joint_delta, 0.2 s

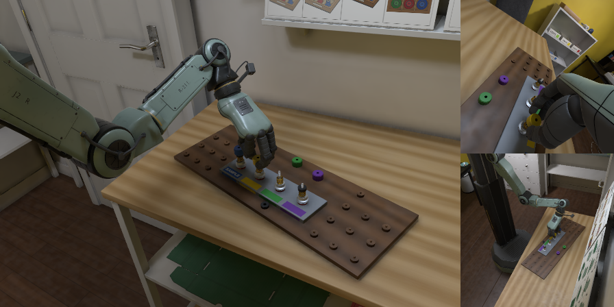R joints -16 26 79 -38 -113 96, 621 31 890, 0 0 -100, -4 -100 0, 22, tips 19 35 149, 32 75 151, 8 76 150, -14 52 67. Torso joints 706. Base. Camera 142 -632 1473, 43 70 -57, 80 -58 -12

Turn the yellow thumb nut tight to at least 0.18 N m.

R499492513497511477501t500500500i500501500m500501500r500500500 B500500500
